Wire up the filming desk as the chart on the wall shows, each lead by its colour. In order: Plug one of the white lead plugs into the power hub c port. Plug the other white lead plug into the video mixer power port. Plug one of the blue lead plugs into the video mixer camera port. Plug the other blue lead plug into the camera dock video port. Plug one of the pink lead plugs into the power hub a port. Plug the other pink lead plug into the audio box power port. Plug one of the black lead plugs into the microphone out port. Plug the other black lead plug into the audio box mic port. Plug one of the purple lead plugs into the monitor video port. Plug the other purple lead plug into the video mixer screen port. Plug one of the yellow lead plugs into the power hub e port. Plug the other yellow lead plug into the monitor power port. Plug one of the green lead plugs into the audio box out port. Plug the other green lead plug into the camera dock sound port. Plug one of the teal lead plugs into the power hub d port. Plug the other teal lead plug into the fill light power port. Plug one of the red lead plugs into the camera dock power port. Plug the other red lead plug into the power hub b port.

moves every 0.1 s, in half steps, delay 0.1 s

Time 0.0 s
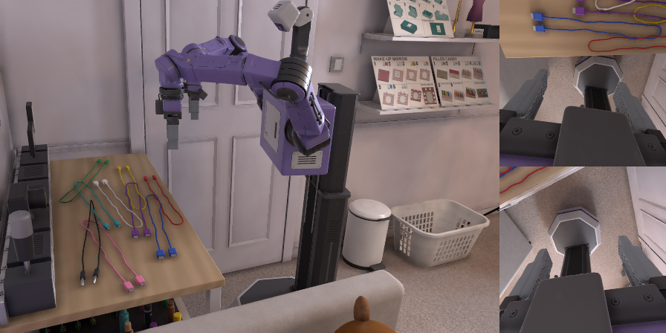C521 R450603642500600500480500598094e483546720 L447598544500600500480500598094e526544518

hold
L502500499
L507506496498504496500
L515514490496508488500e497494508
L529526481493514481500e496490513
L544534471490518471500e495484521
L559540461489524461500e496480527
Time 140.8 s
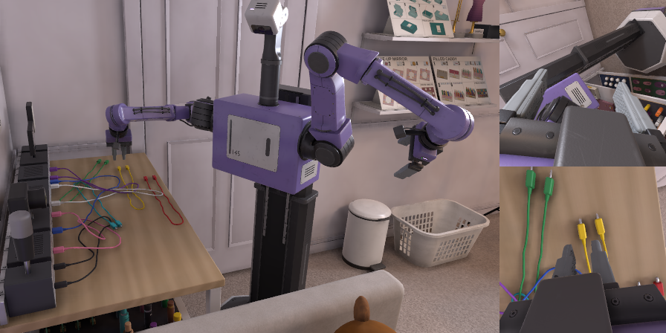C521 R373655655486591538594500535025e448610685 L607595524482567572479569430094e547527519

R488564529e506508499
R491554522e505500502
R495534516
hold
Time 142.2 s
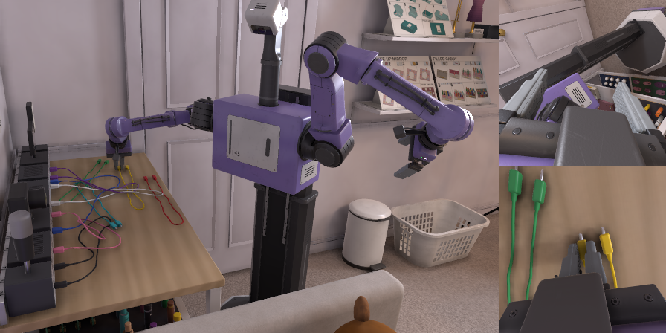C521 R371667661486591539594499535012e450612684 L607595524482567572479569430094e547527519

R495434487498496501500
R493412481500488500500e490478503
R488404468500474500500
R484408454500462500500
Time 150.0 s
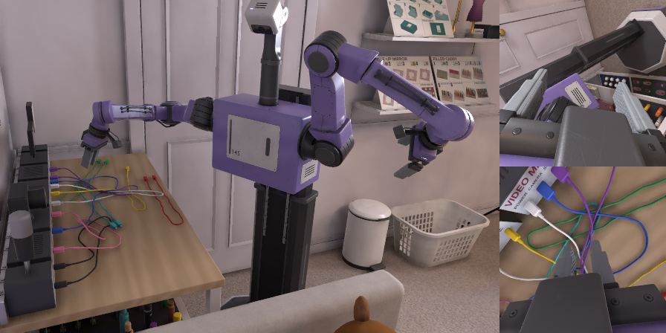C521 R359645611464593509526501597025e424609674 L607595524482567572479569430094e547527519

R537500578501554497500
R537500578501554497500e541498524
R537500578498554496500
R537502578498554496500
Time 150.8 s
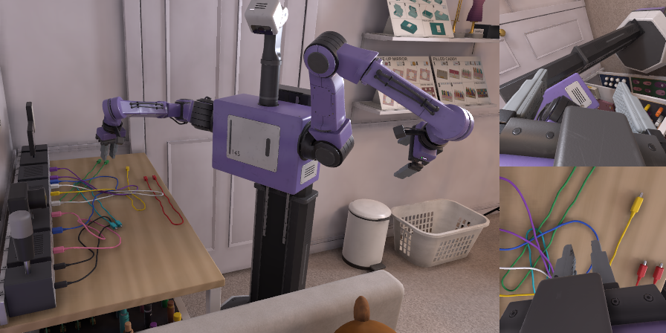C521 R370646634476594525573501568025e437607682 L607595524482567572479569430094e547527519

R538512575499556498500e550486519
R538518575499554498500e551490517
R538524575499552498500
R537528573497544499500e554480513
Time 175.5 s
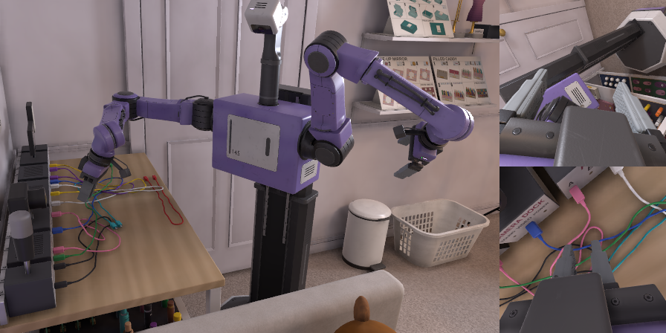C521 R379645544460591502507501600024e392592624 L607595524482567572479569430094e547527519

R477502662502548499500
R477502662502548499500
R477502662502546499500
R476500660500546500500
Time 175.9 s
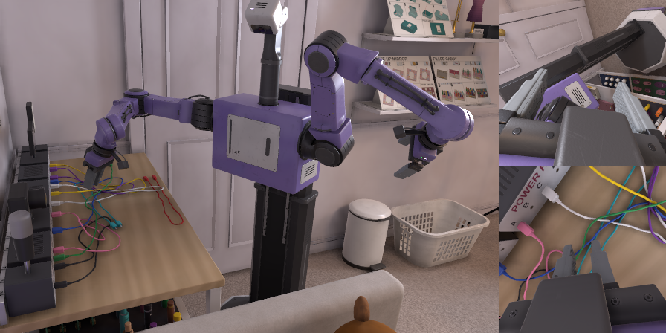C521 R376645568462592512530500595024e397592643 L607595524482567572479569430094e547527519

R477500659500546500500
R478502661502548499500
R478502661502548499500e584512599
R477502662502548499500e587508588
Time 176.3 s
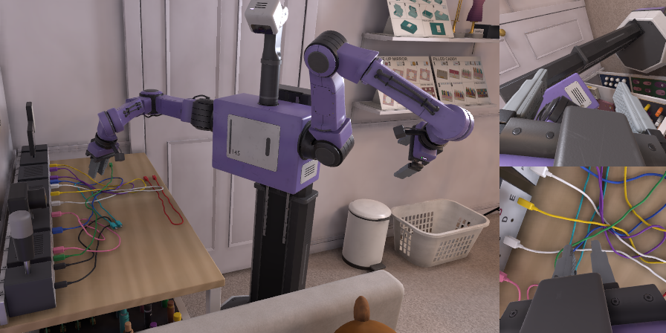C521 R372645591465592520552501586024e407595661 L607595524482567572479569430094e547527519

R477500662503548501500e590506580
R478500661503546501500e593510574
R478498661503546501500
R480500660502546499500
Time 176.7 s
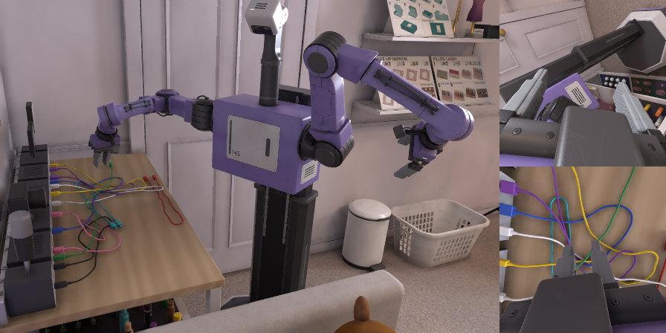C521 R369645615471592528571500571024e420597673 L607595524482567572479569430094e547527519

R479502658502546499500
R480506656500546500500
R479512654501542502500
R482522646501536502500e558522522
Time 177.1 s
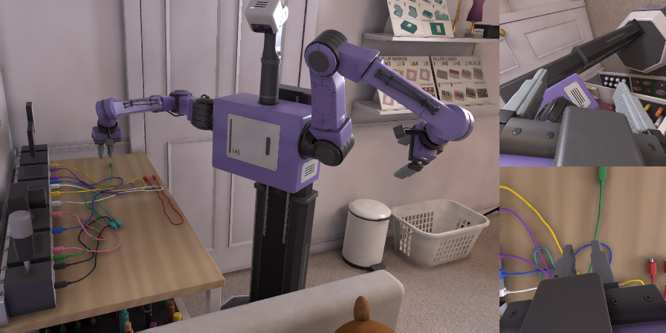C521 R366645638479592534585500552024e433599681 L607595524482567572479569430094e547526519

R484530632502528499500e552528519
R486534610502520499500
R487532589
R491526563
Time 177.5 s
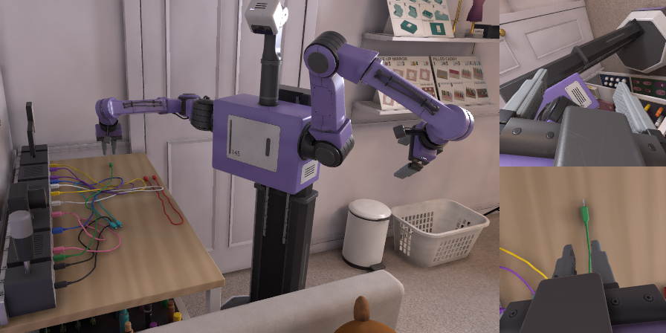C521 R363649658484592537592500539024e441602684 L607595524482567572479569430094e547527519

R495516538501504502500
hold
hold
hold
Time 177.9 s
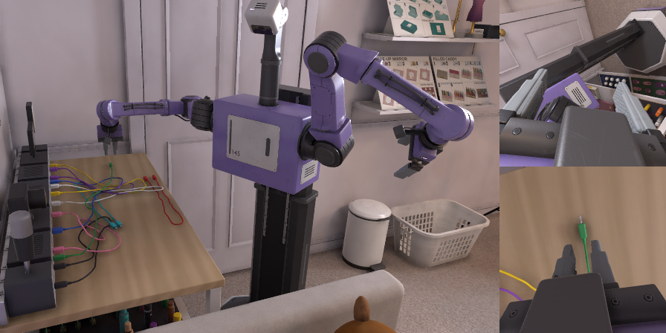C521 R362652664485591538593500537024e443604684 L607595524482567572479569430094e547527519

hold
R496522509
R493546517
R488568526e503526496
R488574529e502528495
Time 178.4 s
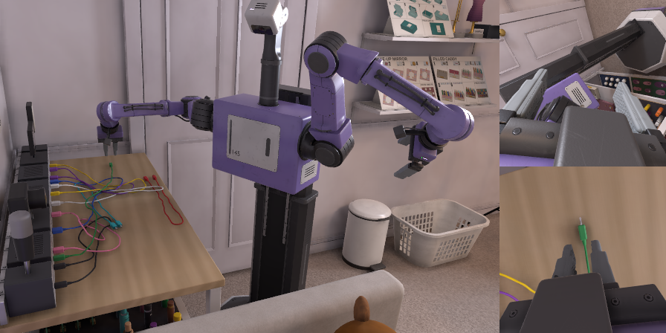C521 R362654665485591538593500537024e444605684 L607595524482567572479569430094e547527519

R489568528e502526495
R491554522500500500500e500520496
R496536513
hold
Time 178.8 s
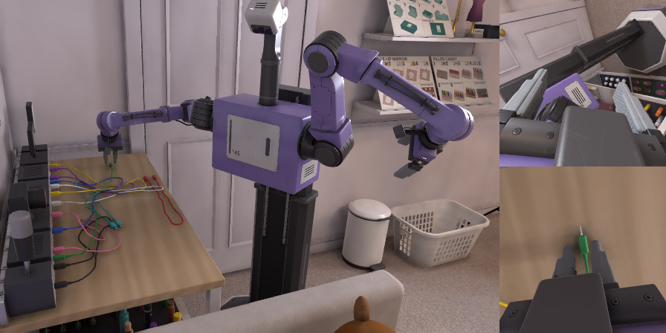C521 R360665669485591538593500537024e444609684 L607595524482567572479569430094e547527519

hold
R501502502
hold
hold
hold
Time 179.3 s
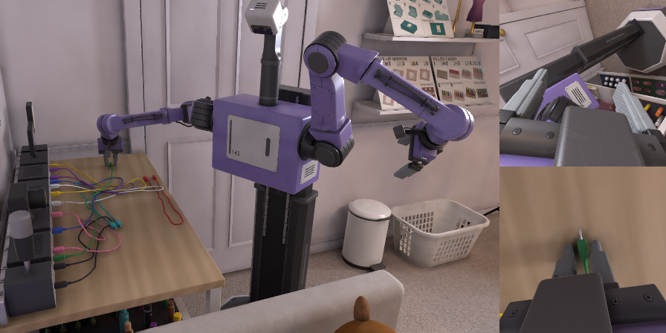C521 R360667670485591538593500537024e444609684 L607595524482567572479569430094e547527519

R500500500500500500475
hold
hold
hold
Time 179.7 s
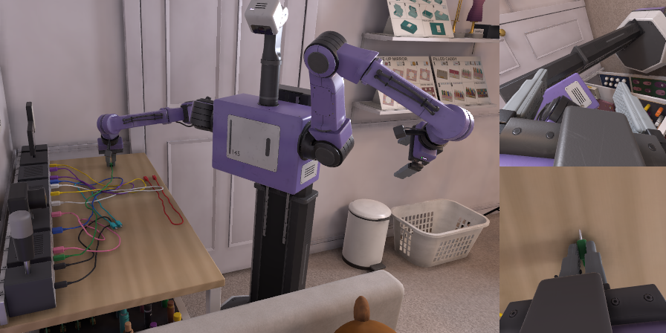C521 R360667670485591538593500537011e444609684 L607595524482567572479569430094e547527519

R499496498
R501480493
R502460486
R503432474500498500500
R503410462500494500500e489476501
R507398438500486500500e481472498
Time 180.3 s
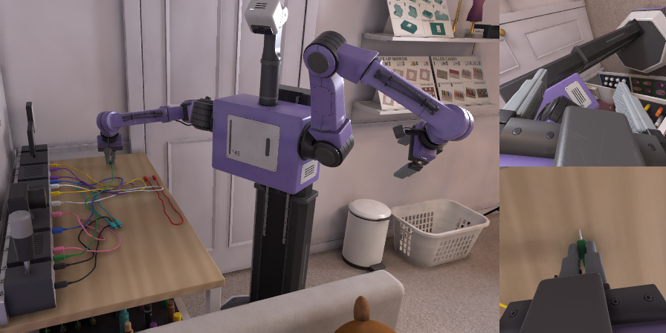C521 R360663669485591538593500537011e444608684 L607595524482567572479569430094e547527519

R509402412500476500500e479474497
R515428383500466500500e467472492
R516456362502458499500e458480488
R518480350501454497500
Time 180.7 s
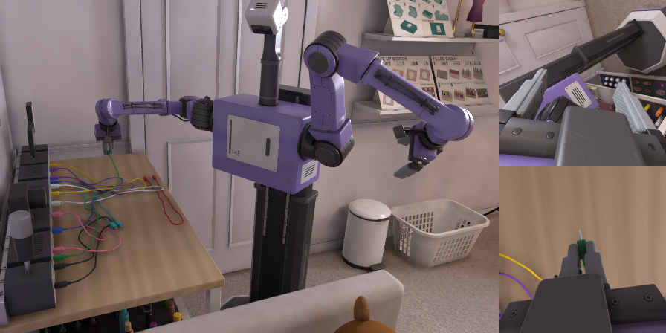C521 R361648658481591536589501546011e441604684 L607595524482567572479569430094e547527519

R519492343499452498500
R521498342499452498500
R522500339497450499500
R522500339500450500500
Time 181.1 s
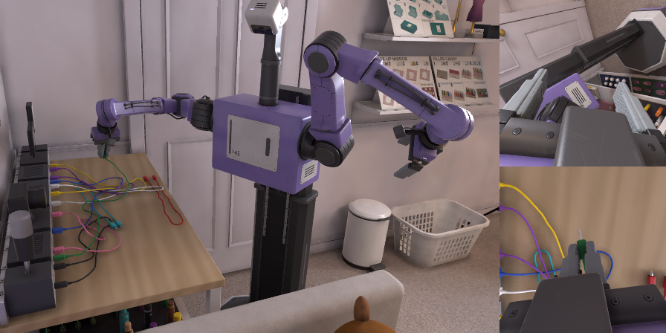C521 R363646635473591531576500566011e433601681 L607595524482567572479569430094e547527519

R522500339498450501500
R520500340500450500500
R522500339497450499500
R523498341499450498500
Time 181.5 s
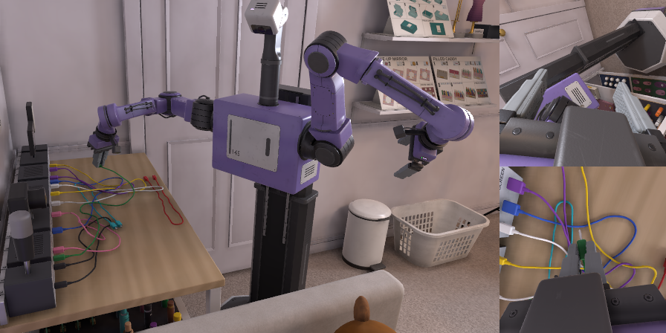C521 R367646611466591523556500583011e421599674 L607595524482567572479569430094e547527519

R522498339497450499500
R522498339498450501500
R522498339498450501500
R523498338498452501500
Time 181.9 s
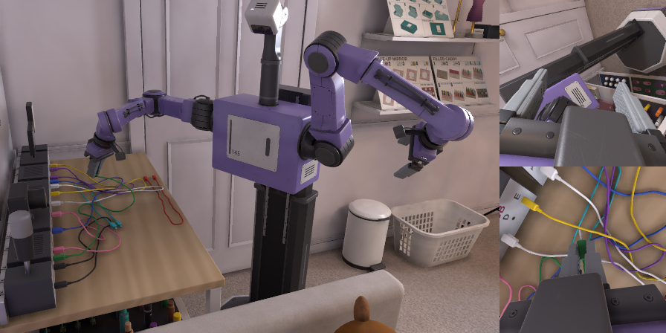C521 R370646587462591514534499594011e408596662 L607595524482567572479569430094e547527519

R523498338500450500500
R523498338500450500500
R523498338500450500500
R523500338498450501500
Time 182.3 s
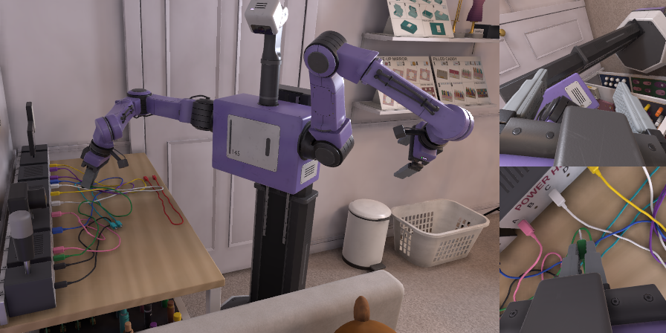C521 R373646563460591505509499600011e397592645 L607595524482567572479569430094e547527519

R523500338497450499500
R523500338497450499500
R524500340497452499500e487496381
R518512345498456501500
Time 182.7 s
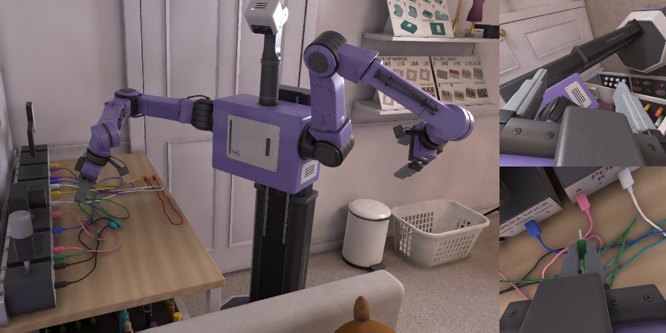C521 R377646539460592494483499599011e392589626 L607595524482567572479569430094e547527519

R514528359498462501500
R502550389498472501500
R491566424498482501500
R486568458498490501500
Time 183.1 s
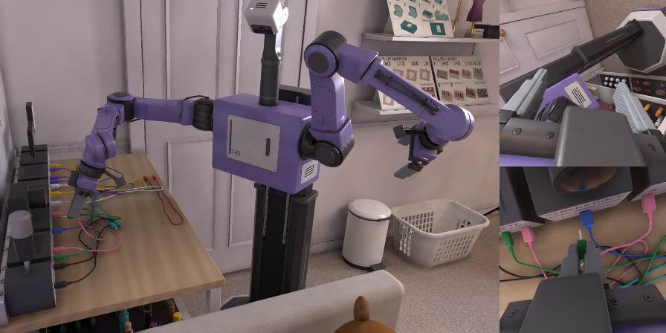C521 R379649518462592486463499593011e392590608 L607595524482567572479569430094e547527519

R483562479e501528484
R486542494e503524496
R490524498
hold
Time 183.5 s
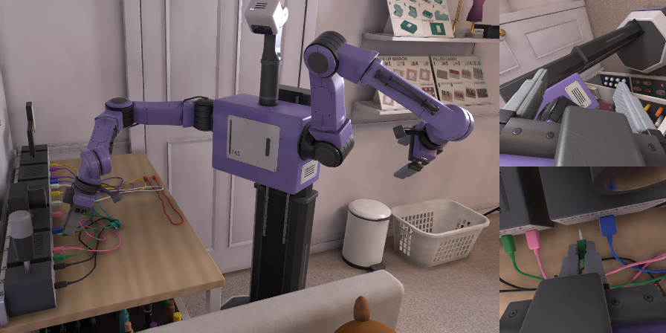C521 R378658512463591484459499591011e392594603 L607595524482567572479569430094e547527519

hold
hold
hold
R494500496
R490502494499498498500
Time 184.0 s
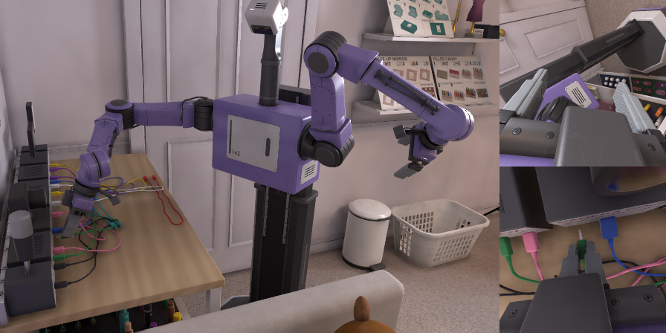C521 R377659512463591484459499591011e392595603 L607595524482567572479569430094e547527519

R485502492
R485502492
R482500491
R482500491
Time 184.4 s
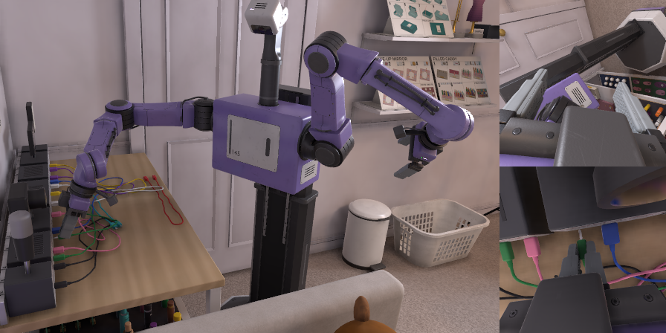C521 R375660511464592483459500591011e392595603 L607595524482567572479569430094e547527519

hold
R488502495
hold
hold
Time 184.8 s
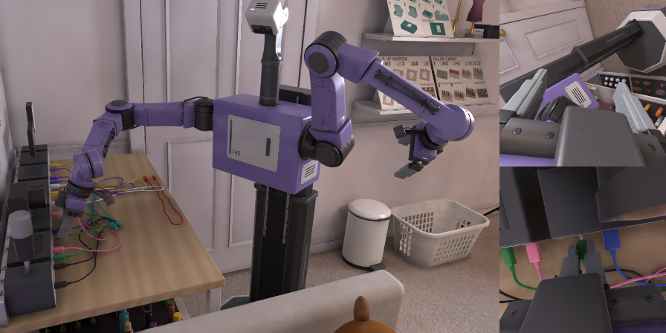C521 R373660510464592483459500591011e393595602 L607595524482567572479569430094e547527519

hold
R488502495
R480502492
R474504488
R471506488
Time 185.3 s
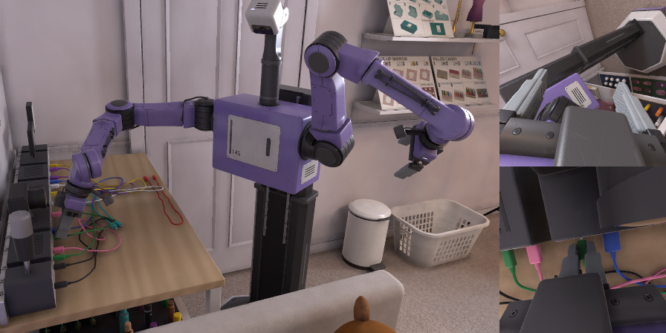C521 R373659510464592484459500591011e393595602 L607595524482568572479568430094e547527519

R472506489
R480506492
R489504496
R497500499
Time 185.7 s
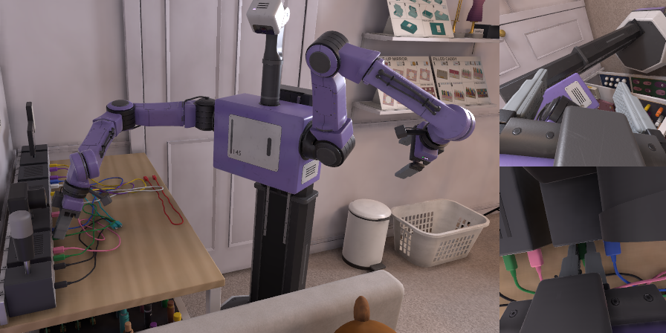C521 R372659509465592484459500591011e393595600 L608595525482568571479568430094e547527519

R498500501
hold
hold
hold
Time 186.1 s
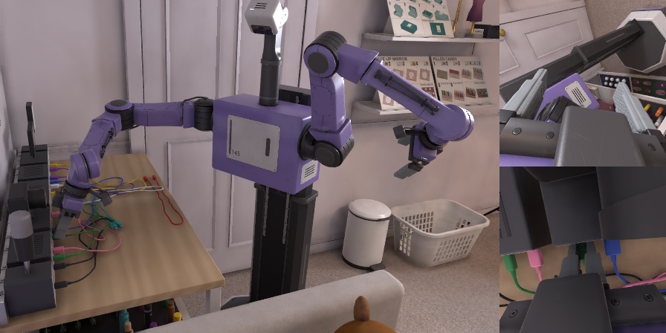C521 R372660510464592483458500591011e393595601 L607595524482567572479569430094e547527519

hold
R500500500499500503510
hold
R500500500
R500500500500500500500
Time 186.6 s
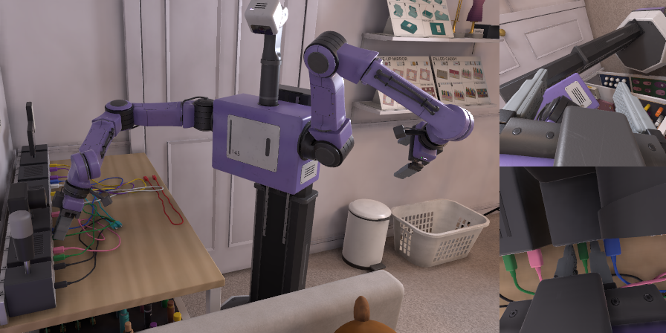C521 R372660509463591483458500591021e393595601 L607595524482567572479569430094e547527519

R500496500
R506484504
R514466506
R526444516500496500500e496484527
R534428523500490500500
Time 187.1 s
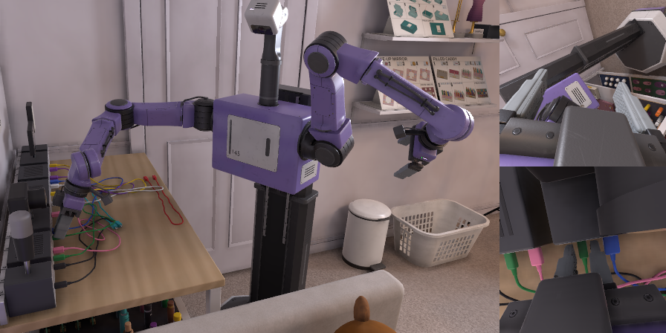C521 R372658510463591483459500591021e393594602 L607595524482567572479569430094e547527519

R536434531501476497500
R534446532503462496500
R529466535504452496500
R526478534504446496500
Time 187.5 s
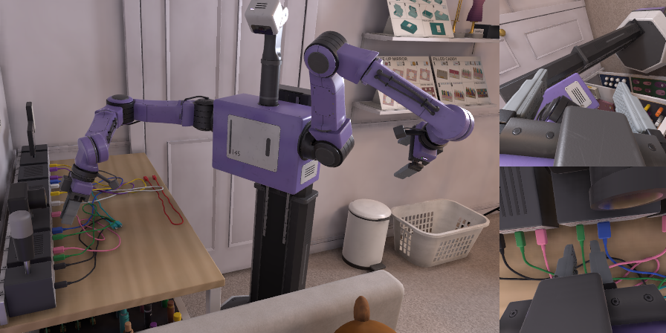C521 R377648514465592480450500587021e392591608 L607595524482567572479569430094e547527519

R523486536504444496500
R523492536504444496500
R522494538503444496500e502512557
R522498538503446496500
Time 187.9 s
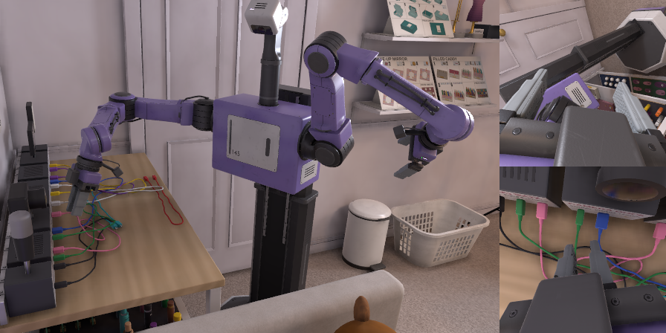C521 R381645519474593473428500570021e391591617 L607595524482567572479569430094e547527519

R520500539504446496500
R520502539505446497500
R521502541505444497500
R521502541505444497500
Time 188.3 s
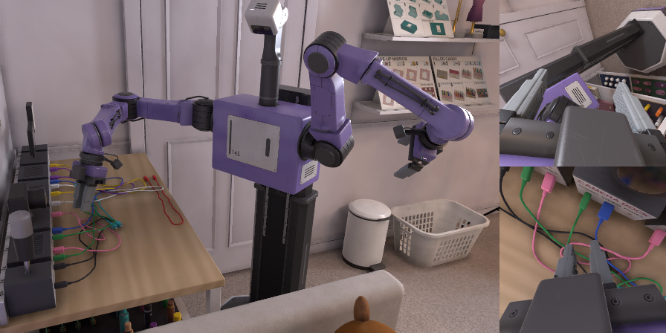C521 R384645524484594469412500547021e392592625 L607595524482567572479569430094e547527519

R521502541505444497500
R521502541505444497500
R521502541504444500500
R521504541504444500500
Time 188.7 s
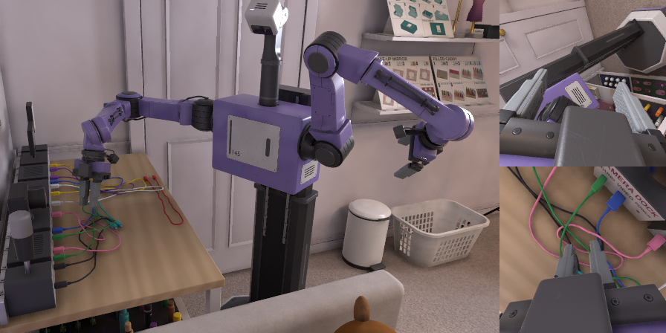C521 R387645531494595468402500520021e393593632 L607595524482567572479569430094e547527519

R519504542504444500500
R520506544506444499500
R520508544507444501500
R520510544507444501500
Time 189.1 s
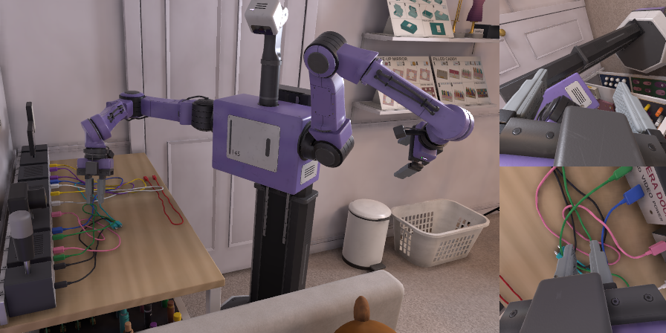C521 R390646537503595470400500491021e395593637 L607595524482567572479569430094e547527519

R519512542505444502500
R517514543505444502500
R519516542505444502500
R517518543505446502500
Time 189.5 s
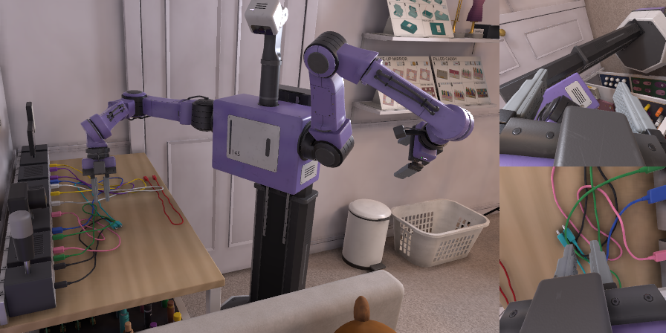C521 R393648543510596475407500463021e396593641 L607595524482567572479569430094e547527519

R519522546504452503500
R519522546503460501500
R514518538503472501500
hold
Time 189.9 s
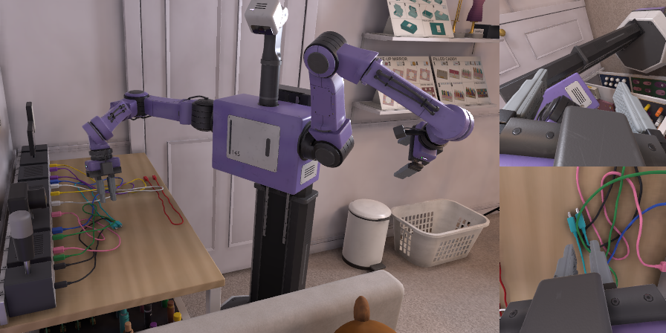C521 R396651550515597480420500440021e397594644 L607595524482567572479569430094e547527519

hold
hold
hold
hold
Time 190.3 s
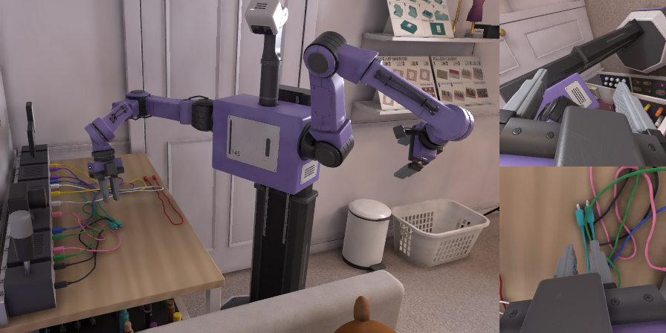C521 R397652553516597482425500434021e398594646 L607595524482567572479569430094e547527519

R512506487502500504489
R524514472505500506500
R542524454509500509500e476508440 Le500498500
R553532442513500513500
R556540438516498514500
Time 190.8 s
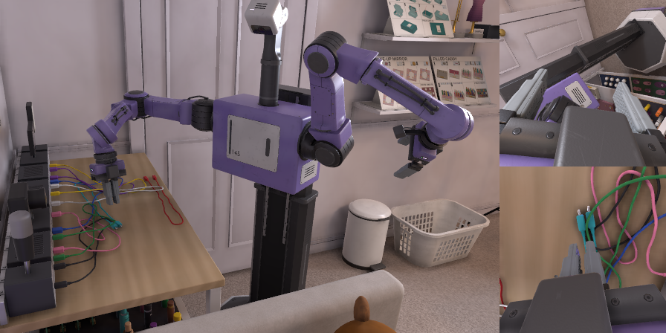C521 R399654550514598484425500434010e396594642 L607595524482568572479569430094e547527519

R553548442514498515500
R539554458
R527556473505500506500
R513550487
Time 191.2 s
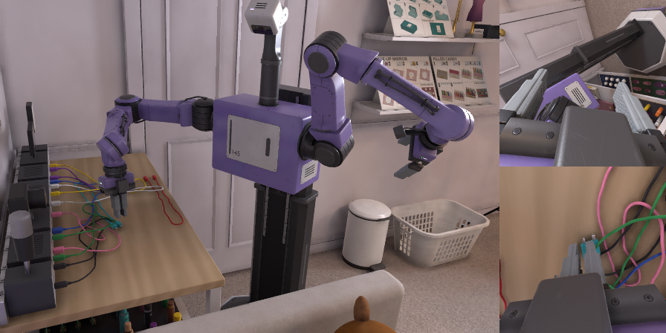C521 R407660541507599492425500434010e392596628 L607595524482567572479569430094e547527519

R506542495
R503528496
hold
R500506500
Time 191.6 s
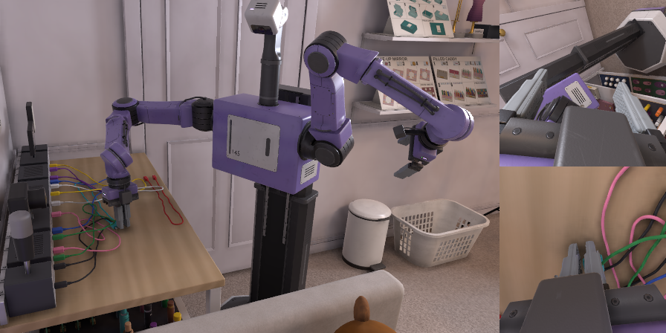C521 R409667539506600493425500434010e392598625 L607595524482567572479569430094e547527519

hold
hold
R500500500500500500489
hold
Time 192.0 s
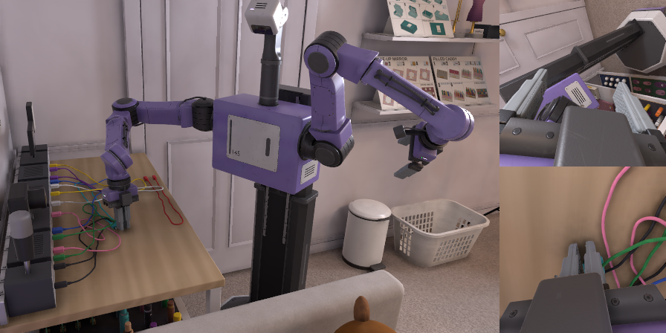C521 R409668539506600493425500434010e392598625 L607595524482567572479569430094e547527519

hold
hold
R501500502
R508496507
R519492515
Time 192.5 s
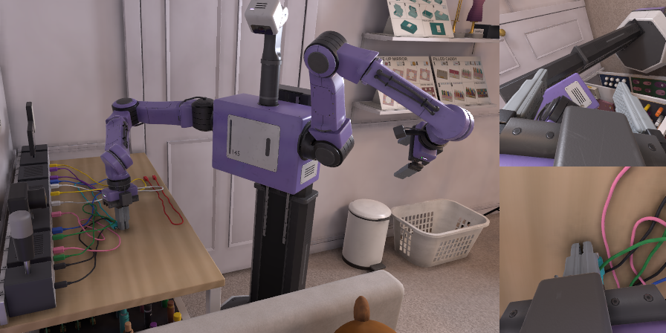C521 R409668539506600493425500434004e392598625 L607595524482567572479569430094e547527519

R532494524
R539496529502500499500
R542502530
R535502525
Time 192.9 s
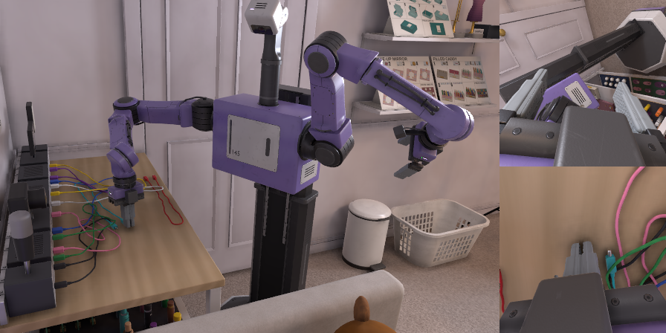C521 R413667543506600493425500434004e392597627 L607595524482567572479569430094e547527519

R524504517
R513502509
hold
hold
